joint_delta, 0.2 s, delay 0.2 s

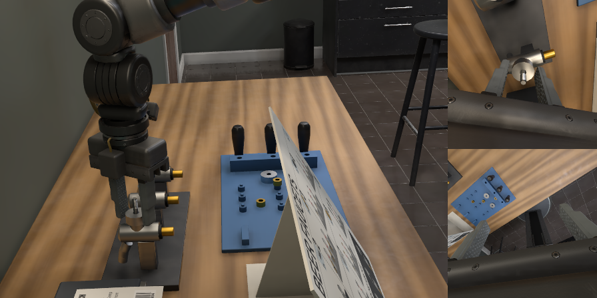R joints 150 -9 -132 96 -29 54 -157, 457 20 511, 0 0 -100, 0 -100 0, 110. L joints 71 59 -92 56 -70 2 -12, 497 611 110, 0 0 -100, -99 17 0, 41. Torso joints 904. Camera 66 1291 552, 35 -85 -40, -93 -36 -5

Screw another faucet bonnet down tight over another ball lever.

R500500500501500500500500 L511508504515487495506500
